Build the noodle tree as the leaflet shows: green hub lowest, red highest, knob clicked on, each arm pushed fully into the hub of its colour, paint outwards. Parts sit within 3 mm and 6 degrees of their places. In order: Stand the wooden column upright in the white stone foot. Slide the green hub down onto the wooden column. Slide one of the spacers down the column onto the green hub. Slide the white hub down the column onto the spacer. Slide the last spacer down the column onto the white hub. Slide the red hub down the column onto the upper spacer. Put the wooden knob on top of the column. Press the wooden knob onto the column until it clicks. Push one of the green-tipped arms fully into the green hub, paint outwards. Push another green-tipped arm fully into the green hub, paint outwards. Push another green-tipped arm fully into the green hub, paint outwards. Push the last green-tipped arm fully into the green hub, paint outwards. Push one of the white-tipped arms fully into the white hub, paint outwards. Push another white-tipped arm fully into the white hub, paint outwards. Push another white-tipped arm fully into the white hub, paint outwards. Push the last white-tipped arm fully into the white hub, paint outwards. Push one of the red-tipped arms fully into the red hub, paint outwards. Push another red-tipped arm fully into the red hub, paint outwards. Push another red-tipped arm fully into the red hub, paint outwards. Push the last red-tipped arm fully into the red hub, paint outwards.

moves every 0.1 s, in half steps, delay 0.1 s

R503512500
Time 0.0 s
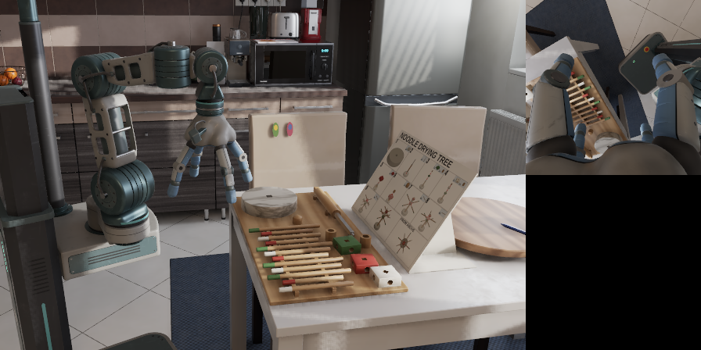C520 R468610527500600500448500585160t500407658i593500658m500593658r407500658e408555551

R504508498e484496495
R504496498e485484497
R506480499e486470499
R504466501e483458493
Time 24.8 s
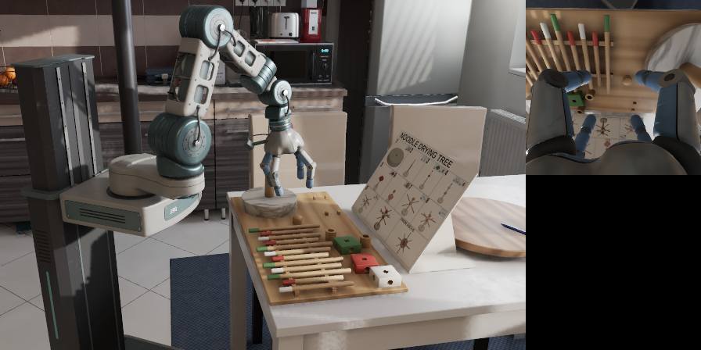C520 R523639599515599499566491574103t500439657i561500657m500561657r439500657e474532564

R619530443509590514500
R620530444507592510500
R619528446507592508500
R613526447504588505500
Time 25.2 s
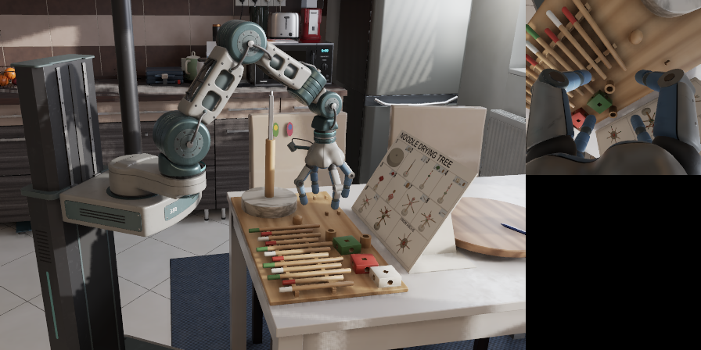C520 R547644587503600500599497515103t500439657i561500657m500561657r439500657e495543564

R604526452502580504500
R587532462502566501500
R567538472500548500500
R542540483498528499500
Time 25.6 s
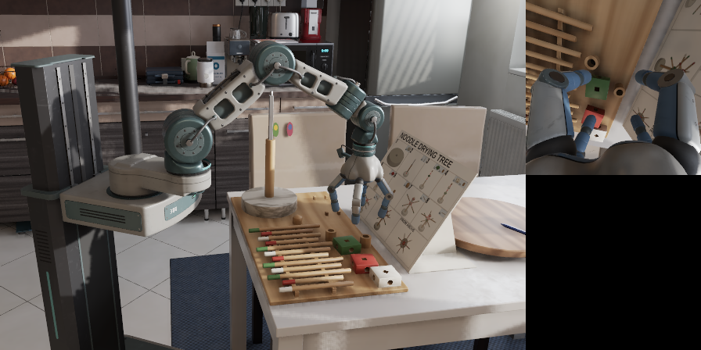C520 R566650577499600500592501462103t500439657i561500657m500561657r439500657e509554563

R521538495500512497500
R509528501500504497500
hold
R504506501
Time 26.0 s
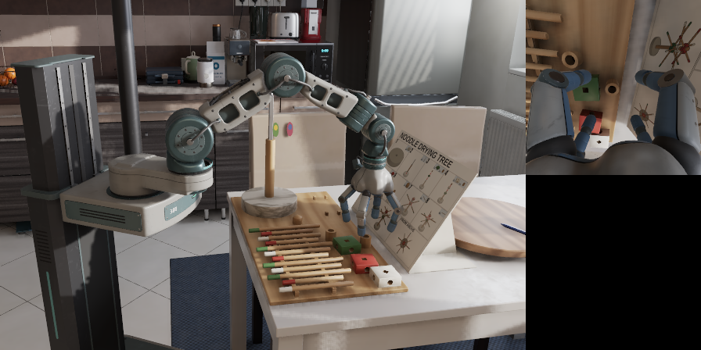C520 R570656576500600500588500453103t500439657i561500657m500561657r439500657e512558564

hold
hold
R504508501
R506518502
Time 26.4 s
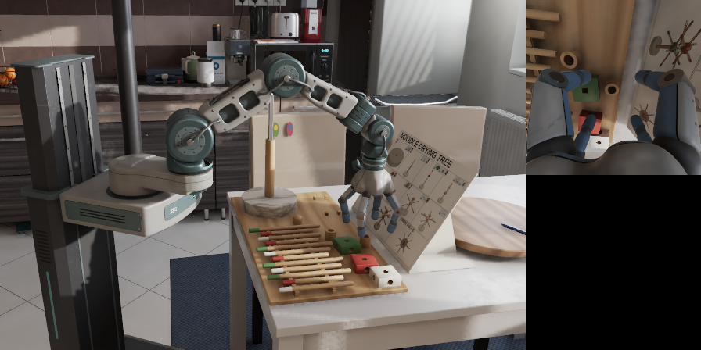C520 R570657576500600500588500453103t500439657i561500657m500561657r439500657e512558564

R506532502
R507542500
R506544499
R506538499
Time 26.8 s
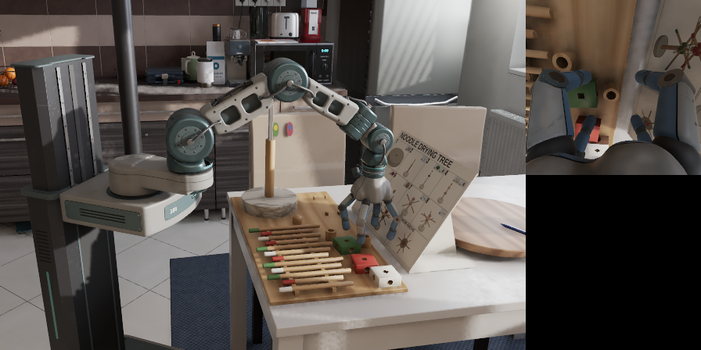C520 R570664576500600500588500453103t500439657i561500657m500561657r439500657e514562564

R504530501
R504524501
R504518501
hold
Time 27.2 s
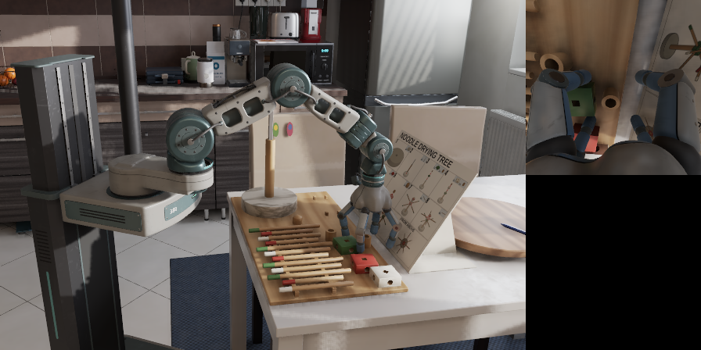C520 R570669576500600500588500453103t500439657i561500657m500561657r439500657e515564565

hold
Rt500501500i501500500m500501500r501500500
Rt500512500r511500500
hold
Ri501500500
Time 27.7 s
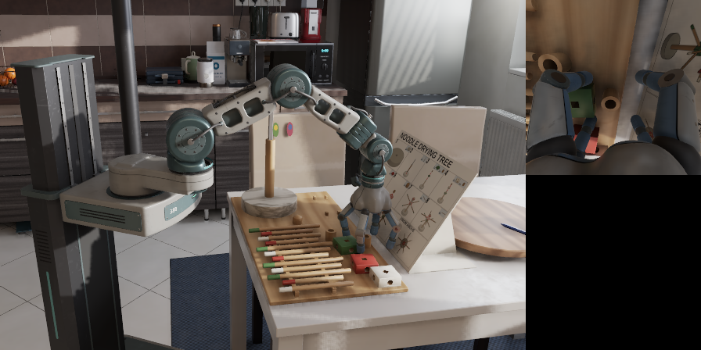C520 R570669576500600500588500453094t500448657i561500657m500561657r446500657e515564565

Rr507500500
Rt500504500r509500500
Rt500506501r512500500
Rt500507500r512500499
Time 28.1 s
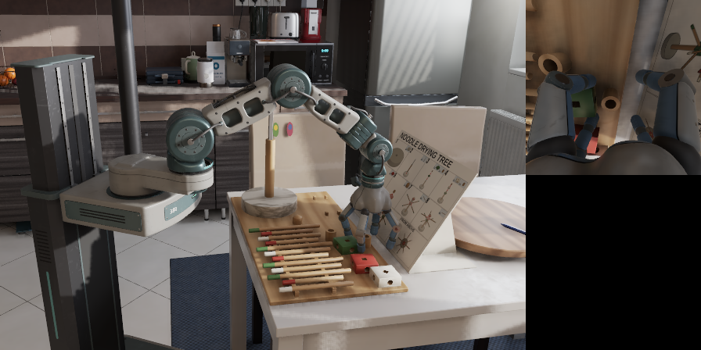C520 R570668576500600500588500453093t500449658i561500657m500561657r449500658e515564565

Rt500508500r514500498
Rt500509499r515500497
Rt500510498
hold
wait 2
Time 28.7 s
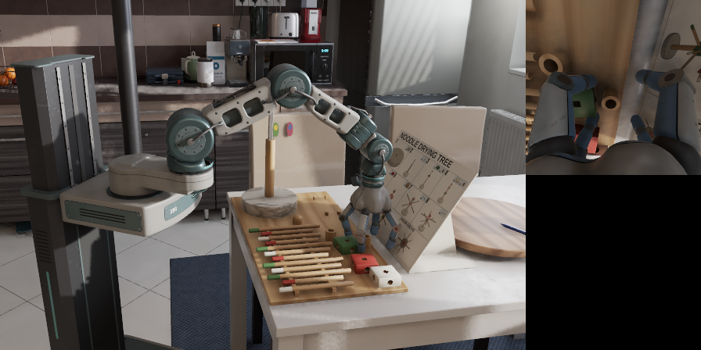C520 R570669576500600500588500453092t500450658i561500657m500561657r449500658e515564565

hold
R506506499
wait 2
R506492499t500501499r503500499
R504476501r505500498
R502448504r506500498
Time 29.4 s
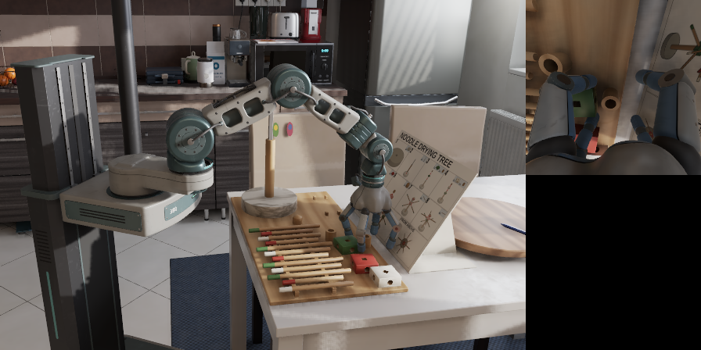C520 R570667576500600500588500453093t500449658i561500657m500561657r448500658e515563565

R496426512t500504499r509500498
R482408529500502500500t500506499r510500498
R467400548t500508499r512500498
R455398561
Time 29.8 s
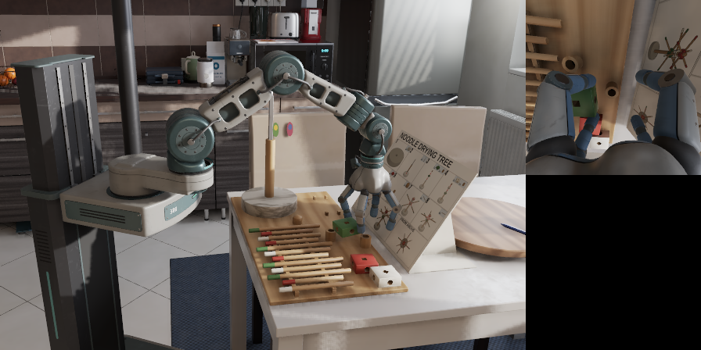C520 R567650580501600500588499453093t500449657i561500657m500561657r449500657e507550566

R450402568500502503500
R449402569t500502500r502500500
R450402568t500503500r503500501
R450402568t500504501r505500502
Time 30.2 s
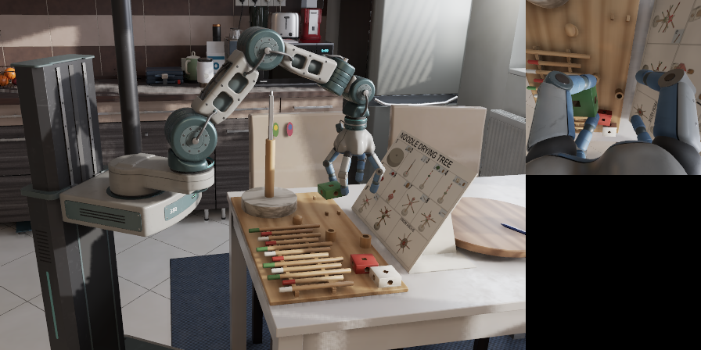C520 R556628594501600500587499452093t500449657i561500657m500561657r448500657e494539570

R450402568500502503500t500506501r508500501e433460513
R451402571t500507500r511500499e441468514
R449402569500502503500t500508499r513500498
R449402569
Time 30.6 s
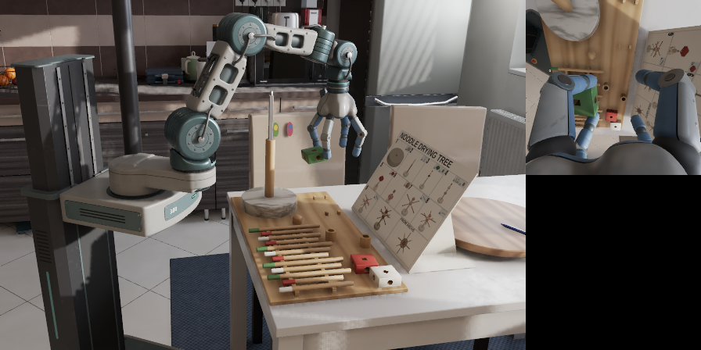C520 R545607608501600500587499451092t500450659i562500657m500561657r448500659e484533573

R449402569499502502500
R450408568
R453410567500502503500
R452412572e469488552
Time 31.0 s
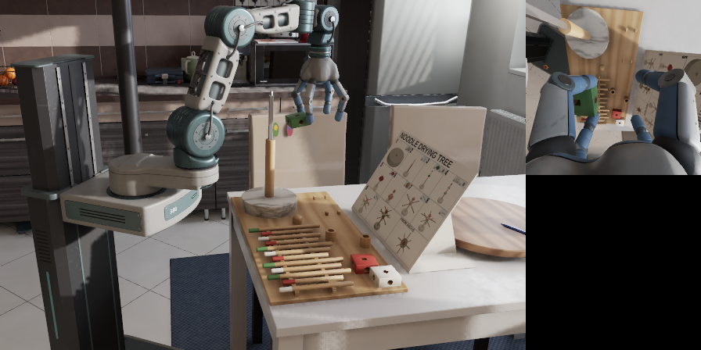C520 R534586622501600500586499450092t500450658i562500657m500561657r448500659e479530580

R448418578500504503500
R449432579499506502500
R456448574499508502500
R468478561500508503500
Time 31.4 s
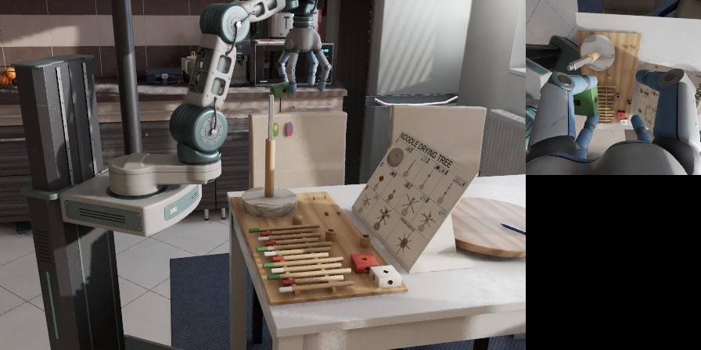C520 R523569638501600500585499447092t500450658i562500657m500561657r448500659e476530592

R478508543
R490526520
R498528506500500500500
R502522501
